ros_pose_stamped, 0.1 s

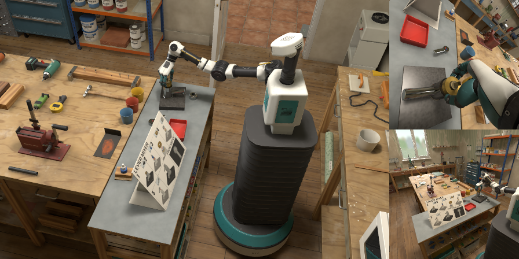R 616 -377 141, 0 0 -100, 55 83 0, 44, tips 16 16 124, 24 76 126, 6 76 125, -10 42 56, -22 42 51. Base. Camera 431 1444 1607, 0 -70 -72, -100 -3 2
pose: {position: {x: 0.6156, y: -0.3771, z: 0.1413}, orientation: {x: 0.289, y: 0.957, z: 0.000, w: 0.001}}
gripper: {position: 0.0444}
thumb: {thumb_x: 0.0157, thumb_y: 0.0163, thumb_z: 0.1244}
index: {index_x: 0.0238, index_y: 0.0756, index_z: 0.1256}
middle: {middle_x: 0.0061, middle_y: 0.0757, middle_z: 0.1254}
ring: {ring_x: -0.0101, ring_y: 0.0421, ring_z: 0.0562}
little: {little_x: -0.0217, little_y: 0.0416, little_z: 0.0512}
base: {forward: 0.0000, left: 0.0000, turn_left: 0.000}

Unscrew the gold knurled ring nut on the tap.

pose: {position: {x: 0.6153, y: -0.3773, z: 0.1400}, orientation: {x: 0.424, y: 0.906, z: 0.002, w: -0.004}}
gripper: {position: 0.0508}
thumb: {thumb_x: 0.0157, thumb_y: 0.0123, thumb_z: 0.1244}
index: {index_x: 0.0238, index_y: 0.0796, index_z: 0.1256}
middle: {middle_x: 0.0061, middle_y: 0.0797, middle_z: 0.1254}
ring: {ring_x: -0.0101, ring_y: 0.0412, ring_z: 0.0562}
little: {little_x: -0.0214, little_y: 0.0415, little_z: 0.0513}
base: {forward: 0.0001, left: -0.0001, turn_left: 0.000}
